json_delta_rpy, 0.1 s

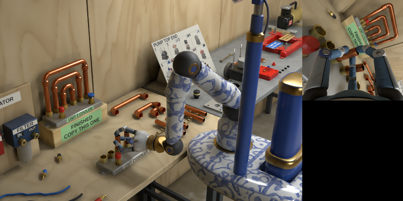R 406 322 92, 97 20 -17, 26 -83 50, 22, tips 0 -19 146, 17 10 145, -16 9 146. Base. Camera -665 1375 1053, 57 -67 -47, -76 -65 0

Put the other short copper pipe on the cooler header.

{"arm": {"position": {"x": 0.2, "y": 0.0, "z": -2.2}, "grip": 0.04}}
